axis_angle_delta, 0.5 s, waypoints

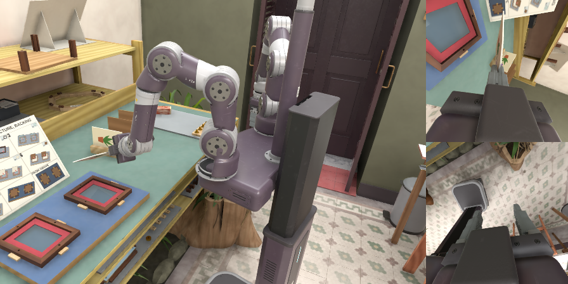R 224 -402 172, 1 -1 -100, -1 -100 1, 71. L 458 263 198, 83 -18 -53, 49 -22 85, 3. Base. Camera -390 905 786, 49 -74 -46, -82 -57 6

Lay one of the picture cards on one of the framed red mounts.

right position: 0.1 0.1 0.0; rotation: -0.90 0.44 -0.03 0.1
left position: -0.6 6.2 -1.5; rotation: -0.76 0.63 0.16 24.2; gripper: 0.0
base: 0.0 0.0 0.0
